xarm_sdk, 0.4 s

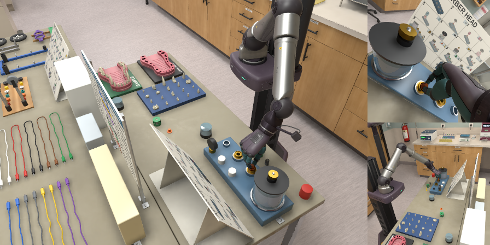R 357 524 87, 0 0 -100, 98 19 0, 0, tips 15 37 124, 16 58 125, 7 45 63, -10 43 56, -22 41 51. Base. Camera 792 1080 923, -23 -70 -67, -94 35 -5
arm.set_servo_cartesian([356.8, 524.0, 87.3, 179.8, -0.1, 100.8])
arm.set_gripper_position(0)
arm.move_thumb(15.4, 36.7, 124.4)
arm.move_index(16.3, 58.3, 125.5)
arm.move_middle(6.6, 44.7, 62.8)
arm.move_ring(-9.9, 42.7, 55.6)
arm.move_little(-21.8, 41.4, 50.7)
base.move(0.0, 0.0, 0.0)

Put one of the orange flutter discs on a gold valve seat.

arm.set_servo_cartesian([357.0, 524.2, 80.7, 179.8, -0.1, 100.8])
arm.move_thumb(17.0, 47.8, 121.0)
arm.move_index(17.8, 47.5, 121.7)
arm.move_middle(6.6, 44.8, 63.4)
arm.move_ring(-10.2, 42.1, 56.0)
arm.move_little(-21.4, 41.4, 50.7)
